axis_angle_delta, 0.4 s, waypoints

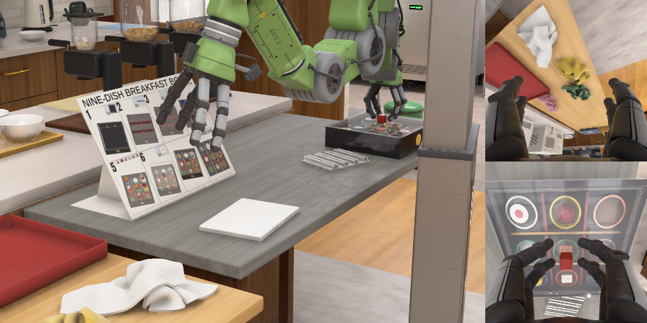R 112 -584 89, 0 0 -100, -95 30 0, 36, tips 18 -26 147, 18 26 147, -18 27 147, -18 -27 147. L 254 632 322, 27 26 -93, -69 72 0, 126, tips 18 74 147, 18 -74 147, -18 -74 147, -18 74 147. Base. Camera -228 1808 642, 30 -91 -28, -95 -31 0

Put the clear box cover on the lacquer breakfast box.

right position: 0.0 0.0 6.2; rotation: -0.96 -0.20 0.17 0.1; gripper: 3.7; thumb: 0.0 0.0 0.0; index: 0.0 0.0 0.0; middle: 0.0 0.0 0.0; ring: 0.0 0.0 0.0
left position: 0.0 0.0 0.0
base: 0.0 0.0 0.0
